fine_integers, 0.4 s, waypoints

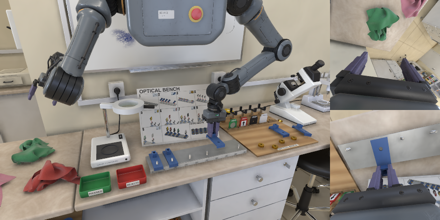R 28 -197 88, 0 0 -100, -15 99 0, 18. L 191 592 257, 0 57 -82, -48 72 50, 94. Base. Camera -766 142 562, 91 -13 -39, -14 -99 -2
2813,-19702,8772,-2425,31312,-20,1827,19097,59183,25715,-7048,27786,8677,9400,0,0,0

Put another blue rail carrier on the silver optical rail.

6,-9022,8766,-2424,31318,7,28,19083,59185,25679,-7049,27793,8664,9400,-11,10,1
